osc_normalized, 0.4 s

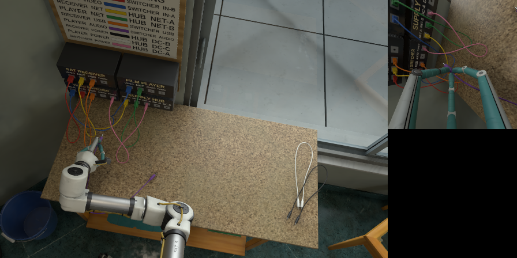R 580 136 192, 72 4 -69, -68 24 -69, 7, tips 0 -15 199, 7 2 199, -7 1 199. Base. Camera 99 -202 1419, 45 -3 -89, 11 -99 8

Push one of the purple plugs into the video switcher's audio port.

[0.359, 0.188, -0.043, 0.121, -0.046, 0.057, 0.96, 0.000, 0.000, 0.000, 0.000, 0.000, 0.000, 0.000, 0.000, 0.000, 0.000, 0.000, 0.000]
